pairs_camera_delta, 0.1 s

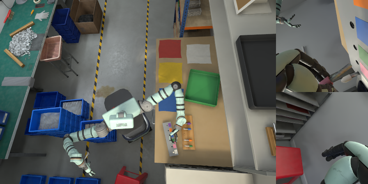R -376 620 1321, 13 36 92, 47 80 -38, 81, tips 13 -10 103, 18 89 104, 3 90 105. L 315 430 1398, 22 98 -3, 97 -22 8, 11, tips 12 -27 105, 17 -50 106, 3 -51 105. Base. Camera 1592, -13 -36 -92

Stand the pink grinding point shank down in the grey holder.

R: rotation rx=+0.1 ry=+0.0 rz=+0.0 | L: position x=-10 y=+17 z=+0 rotation rx=-3.4 ry=+6.4 rz=+2.5 grip=-11 thumb thumb_x=+1 thumb_y=-14 thumb_z=-4 index index_x=+0 index_y=+9 index_z=-3 middle middle_x=+0 middle_y=+4 middle_z=-2 | base forward=+0 left=+0 turn_left=+0.0
